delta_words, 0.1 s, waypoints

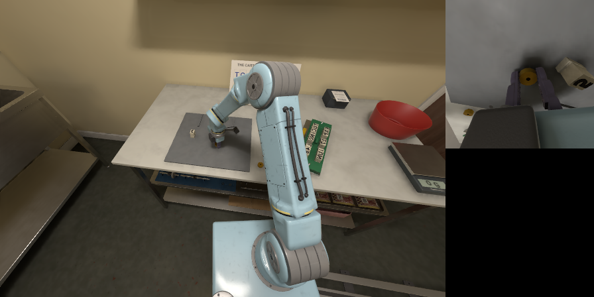R -23 623 525, -1 100 0, -48 -1 88, 25. Base. Camera 1450, 0 78 63, 100 0 0

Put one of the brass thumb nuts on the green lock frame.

R up 14 tipaway 0 close 24 B500500500
